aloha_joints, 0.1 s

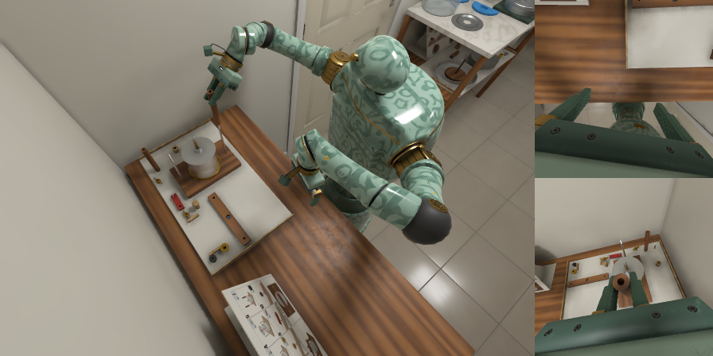R joints 111 53 -68 108 107 -99 71, 575 -230 354, 70 18 -69, 26 -97 0, 21. L joints 142 36 -110 116 154 -100 103, 400 139 247, -1 0 -100, 1 -100 0, 110. Torso joints 285. Base. Camera 642 466 1004, -17 -46 -87, -92 38 -2
[2.472, 0.630, -1.918, 2.017, 2.689, -1.743, 1.789, 1.00, 1.946, 0.926, -1.183, 1.886, 1.867, -1.733, 1.233, 0.19, 0.285, 0.000, 0.000, 0.000]

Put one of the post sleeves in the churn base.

[2.472, 0.630, -1.919, 2.017, 2.689, -1.743, 1.789, 1.00, 1.934, 0.929, -1.184, 1.893, 1.854, -1.723, 1.233, 0.00, 0.285, 0.000, 0.000, 0.000]
